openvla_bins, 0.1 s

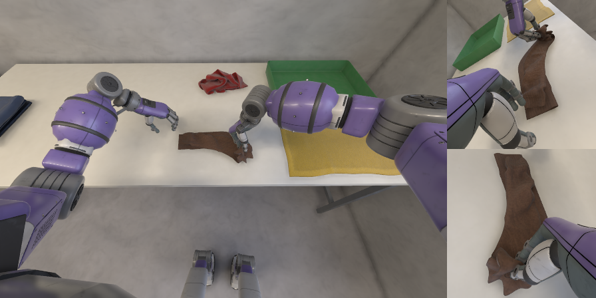R 75 -5 614, 30 75 59, -62 -32 72, 1, tips 17 35 126, 22 52 126, 8 51 125, -13 47 122. L -227 -79 617, 0 53 85, -97 22 -14, 46, tips 15 -16 124, 21 -77 125, 4 -77 125, -13 -78 122. Base. Head 5 58. Camera 564, 0 -53 -85

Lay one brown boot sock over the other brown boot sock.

126 128 132 121 133 123 0 128 128 128 128 128 128 128 128 128 128 128 128 128 128 128 128 128 128 123 128 128 128 128 128 128 128 128 128 128 128 128 128 128 128 128 128
